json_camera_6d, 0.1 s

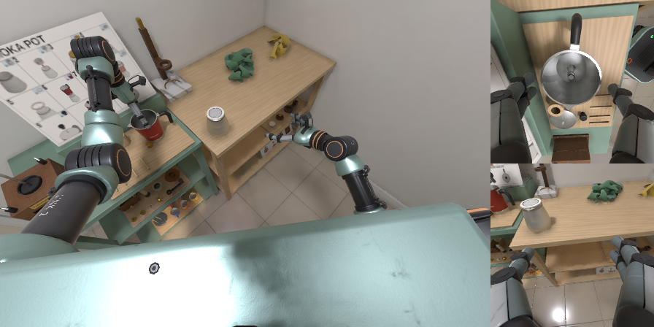R 139 -141 672, -58 -41 70, 77 -56 31, 118, tips 0 -68 145, 12 67 147, -12 67 147. L -402 -185 676, 0 47 88, 60 70 -38, 111, tips 0 64 146, 12 -63 147, -12 -64 147. Base. Camera 1429, 0 -47 -88
{"right": {"position": [0.139, -0.141, 0.672], "rotation": [-0.267, -0.719, -0.641, 0.769, -0.560, 0.308], "gripper": 0.118, "thumb": [0.000, -0.068, 0.145], "index": [0.012, 0.067, 0.147], "middle": [-0.012, 0.067, 0.147]}, "left": {"position": [-0.402, -0.185, 0.676], "rotation": [0.797, -0.533, 0.284, 0.604, 0.703, -0.375], "gripper": 0.111, "thumb": [0.000, 0.064, 0.146], "index": [0.012, -0.063, 0.147], "middle": [-0.012, -0.064, 0.147]}, "base": [0.000, 0.000, 0.000]}

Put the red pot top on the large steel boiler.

{"right": {"position": [0.095, -0.145, 0.695], "rotation": [-0.270, -0.684, -0.678, 0.705, -0.620, 0.345], "gripper": 0.118, "thumb": [0.000, -0.068, 0.146], "index": [0.012, 0.067, 0.147], "middle": [-0.012, 0.067, 0.147]}, "left": {"position": [-0.402, -0.185, 0.677], "rotation": [0.797, -0.533, 0.284, 0.604, 0.703, -0.376], "gripper": 0.111, "thumb": [0.000, 0.065, 0.146], "index": [0.012, -0.063, 0.147], "middle": [-0.012, -0.064, 0.147]}, "base": [0.000, 0.000, 0.000]}
